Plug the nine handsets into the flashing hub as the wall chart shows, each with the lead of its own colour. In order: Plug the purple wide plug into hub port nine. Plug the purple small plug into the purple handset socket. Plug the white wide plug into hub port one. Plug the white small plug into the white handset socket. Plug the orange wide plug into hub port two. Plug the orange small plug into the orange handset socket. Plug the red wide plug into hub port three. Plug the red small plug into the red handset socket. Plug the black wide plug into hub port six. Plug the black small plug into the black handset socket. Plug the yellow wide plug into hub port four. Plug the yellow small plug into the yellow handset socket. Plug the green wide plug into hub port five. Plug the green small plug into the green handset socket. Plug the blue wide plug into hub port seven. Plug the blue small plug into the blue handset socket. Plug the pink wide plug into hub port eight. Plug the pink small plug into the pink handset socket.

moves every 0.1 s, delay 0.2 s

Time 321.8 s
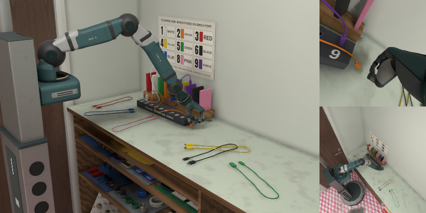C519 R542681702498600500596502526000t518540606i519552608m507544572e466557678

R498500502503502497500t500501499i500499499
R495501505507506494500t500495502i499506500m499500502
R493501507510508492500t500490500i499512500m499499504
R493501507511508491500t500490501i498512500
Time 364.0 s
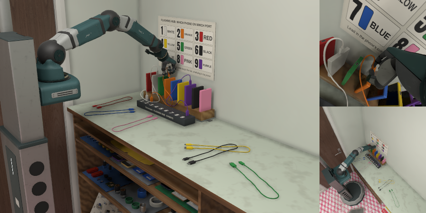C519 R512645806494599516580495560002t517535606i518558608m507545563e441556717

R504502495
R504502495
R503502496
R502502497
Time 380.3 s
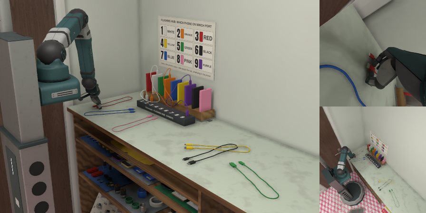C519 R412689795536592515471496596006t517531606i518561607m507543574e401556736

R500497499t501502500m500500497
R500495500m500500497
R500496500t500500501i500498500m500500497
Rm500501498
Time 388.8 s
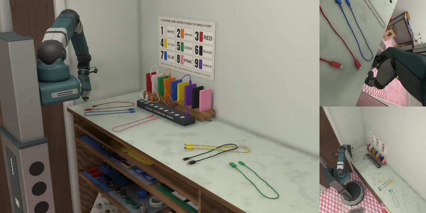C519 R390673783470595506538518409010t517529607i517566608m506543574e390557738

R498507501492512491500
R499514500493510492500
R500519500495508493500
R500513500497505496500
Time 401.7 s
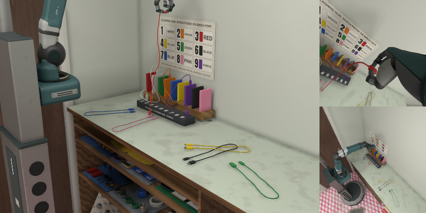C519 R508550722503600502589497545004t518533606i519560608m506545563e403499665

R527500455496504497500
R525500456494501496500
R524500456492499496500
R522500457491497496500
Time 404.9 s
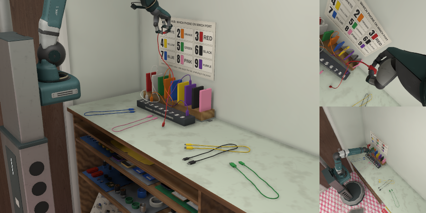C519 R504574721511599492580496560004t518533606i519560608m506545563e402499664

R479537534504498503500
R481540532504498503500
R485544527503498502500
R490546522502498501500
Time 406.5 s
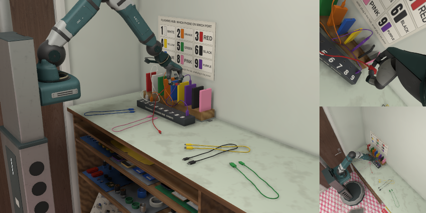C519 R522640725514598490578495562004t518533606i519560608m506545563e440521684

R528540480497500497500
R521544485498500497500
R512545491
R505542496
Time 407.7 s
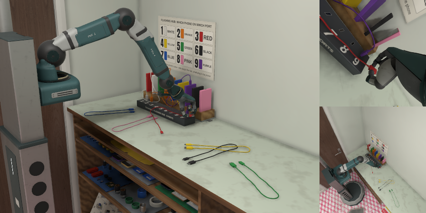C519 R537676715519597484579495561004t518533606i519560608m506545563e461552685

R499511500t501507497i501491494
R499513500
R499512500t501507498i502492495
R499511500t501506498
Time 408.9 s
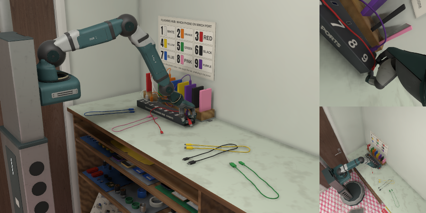C519 R537683715519597484579495561005t518532607i518559607m506545563e464558686

R500481500
R500488500
hold
Rt500508496i501494497
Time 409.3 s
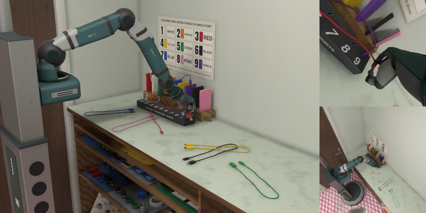C519 R537676715519597484579495561005t518532607i518559607m506545563e462552685

hold
R498498500t500509496i501493497
R489489499501501501500t501511495i502491496
R478480500502502502500
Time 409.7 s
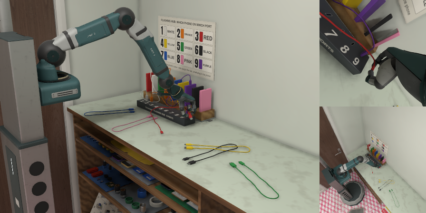C519 R537675715519597484579495561005t518532607i518559607m506545563e461551685

R468476508504502502500t501511494i502490495
R462478519505501502500
R463486530506500503500
R465493537506499504500
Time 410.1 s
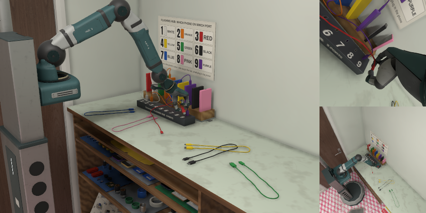C519 R526667717517598488580494560005t518533607i519559607m506545563e457542685

R466497541506498505500
R466498543506498505500
R466498544506498504500
R466498544506498505500
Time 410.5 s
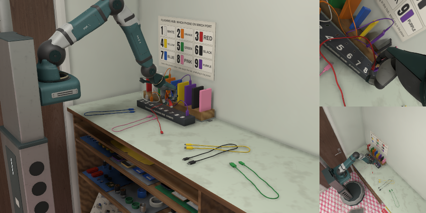C519 R511664733511599497580493560005t518533607i519559607m506545563e449536692

R466498543506498505500
R467498543506498505500
R470499546506498505500
R476499548505499505500
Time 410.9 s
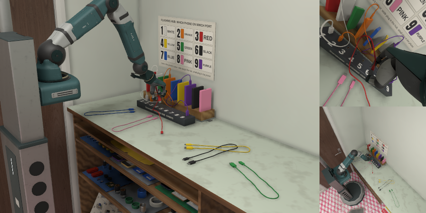C519 R496663751505600506578493562005t518533607i519559607m506545563e443535700

R487500550505500505500
R499501551504500505500
R506509544503501504500
R508518533
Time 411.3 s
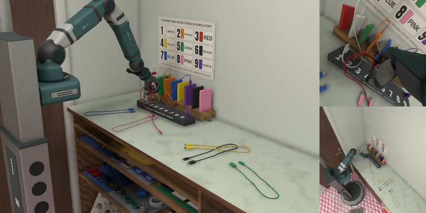C519 R488663772497599513578494562005t518533607i519559607m506545563e437538709

R506523518
R504523507501500500500
R502514501
hold
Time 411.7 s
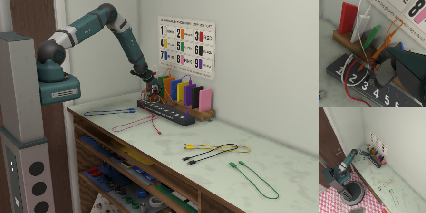C519 R491671784494599515579496562005t518533607i519559607m506545563e439549715

R500500499
hold
R500501500t501513493i502489494
R501503498i502488494
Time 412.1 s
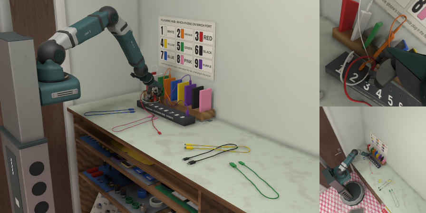C519 R491673784494599515579495561005t518533607i519559607m506545563e440552716

R502505496500500499500t501514493
R502505496t501514492
R502504497499500500500
R503503497
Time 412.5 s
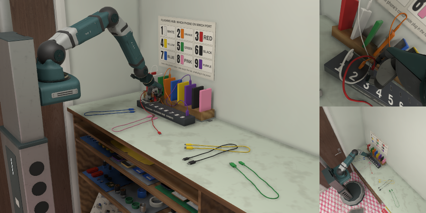C519 R492675783495599515579495561005t518533607i518559608m506545563e440553716

R503502496499500499500
hold
R501502498
hold
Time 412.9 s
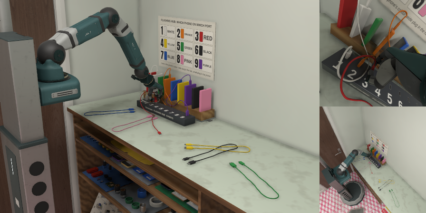C519 R493675782495599514578495562004t519533607i518559608m506545563e441553716

hold
R500498500
R499495501t500513493
R497494505501500501500i502489494
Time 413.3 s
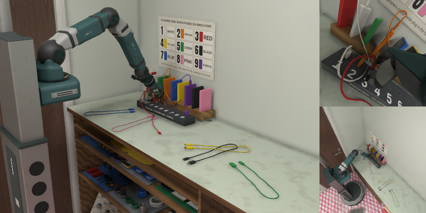C519 R493675782495599514578495562004t519533607i518559608m506545563e441553716

R494495507t500512493
R495498505t501512494
hold
hold
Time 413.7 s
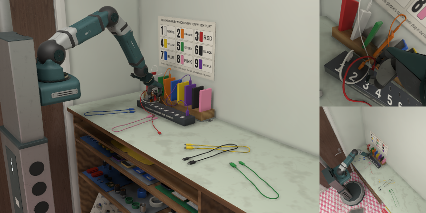C519 R491673784495599515579495562004t518533607i518559608m506545563e440552716

hold
R501503499t501513493i503488494
R502506498t501514492i503488493
R502506497i502487493
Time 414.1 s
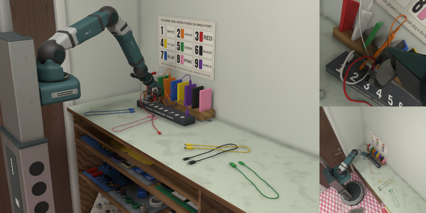C519 R491673784494599515579495562004t518533607i518559608m506545563e440552716

R502504497
R503503496500500499500
R503503495
R502502497499500500500
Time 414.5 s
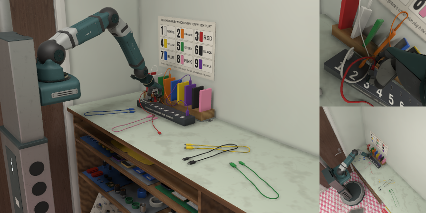C519 R492675783495599515579494562004t518533607i519559608m506545563e441553716

R501502498
hold
hold
R502504498t501517491i502485491
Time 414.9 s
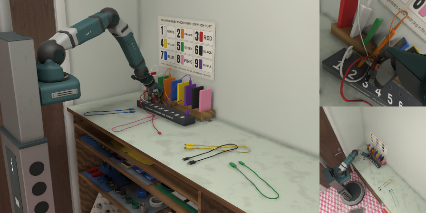C519 R493675782495599514578495562004t518533607i519559608m506545563e441553716

R503506498i502484491
R502507498
R501509498t501518490
R501509498
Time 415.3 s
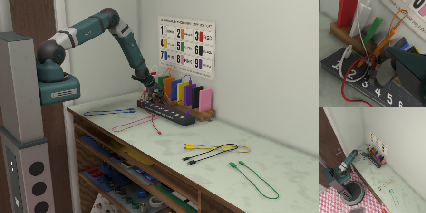C519 R493676782496599514579495562004t519533607i519559608m506545563e441554716

R501509498
R501509498
hold
R501506499
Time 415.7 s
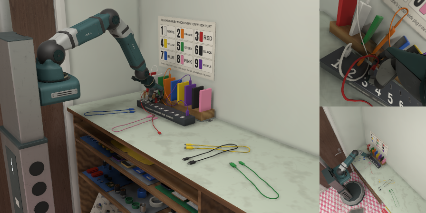C519 R493677782496599514579495562004t519533606i519559608m506545563e441555716

R501506499
R501506499
R501506499
R500507500
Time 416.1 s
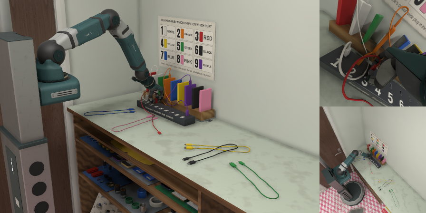C519 R494677781496599514579495561004t519533606i519559608m506545563e442555716

R499508501
hold
hold
R500509500
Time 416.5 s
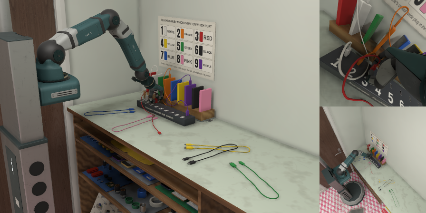C519 R494677781496599514579494561004t518533606i519559608m506545563e442555716

hold
R500509500
R500507500
R500508500
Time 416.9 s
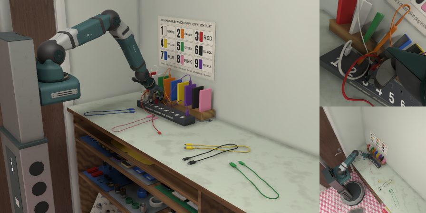C519 R494678781496599514579495561004t518533606i519559608m506545563e442556716

R500508499
R501509499
hold
R501509499
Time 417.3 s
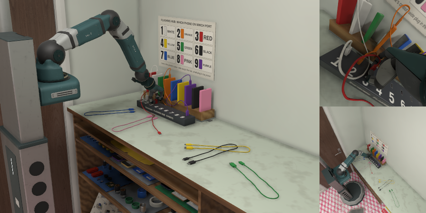C519 R494679781496599514579494561004t518533606i519559608m506545563e442556717

hold
R500509500
R499509501
hold
hold
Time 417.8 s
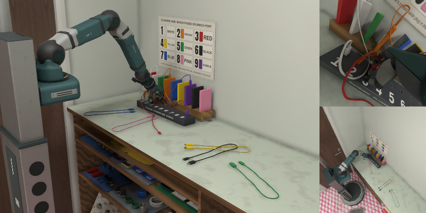C519 R494679781496599514579494562004t518533606i519559608m506545563e442556717

R500504500
R500500500t501513494i502487493
Rt500505498i500495498
R500500500t500499500i500501500
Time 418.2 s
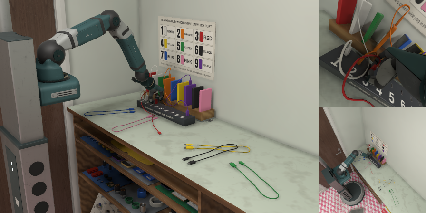C519 R494678781496599514579495561004t518533606i519559608m506545563e442556716

Rt500496500i499503500
Rt500496501i499503500
hold
R501499499t500500499i499503500m500500501
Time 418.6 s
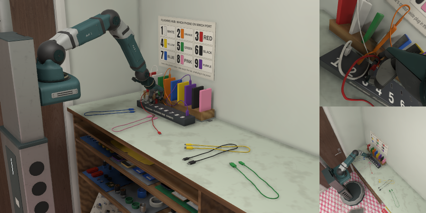C519 R494678781495599514579495561006t518532606i520561608m506545563e442556716

R504495495499500499500t500501499m500499505
R507489491i499501499m500498507
R505479490499500499500m500498508
R502469491t499500500i499499499m500500507
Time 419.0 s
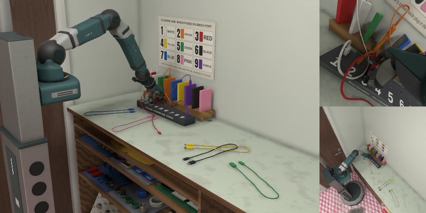C519 R495677780496599513579495562009t518530606i519564608m506544566e442554715

R501461492499500500500t499501500
R500459489i500499500m500500502
R501470474499502500500m500500501
R501484458498504499500
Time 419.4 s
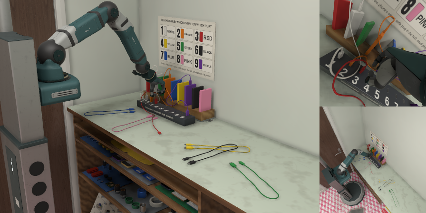C519 R496665777497599512579495562008t518530606i518564607m506543573e440544711

R502493450498505499500
R503497448498505499500
R503498448498506499500
R503499447498506500500
